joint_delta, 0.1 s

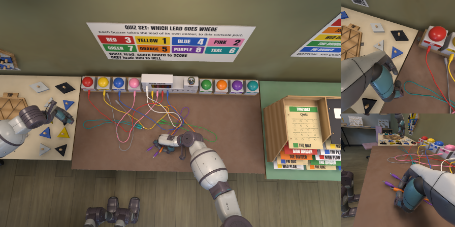R joints 75 72 -84 95 127 -54 -54, 522 -363 -1, -39 22 -90, 49 87 0, 0, tips 24 48 133, 27 76 134, 9 54 93. L joints 74 47 -63 107 59 -87 110, 674 152 87, -18 -54 -82, -55 -64 54, 10, tips 24 -36 133, 26 -80 135, 9 -54 93. Torso joints 492. Base. Camera 469 -405 1236, 22 0 -98, 3 -100 1

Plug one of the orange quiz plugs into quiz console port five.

R499497499496500500499501t500500499i500500501m500500500 L501499500499500500500499t500500500i500499500m500500500 B500500500
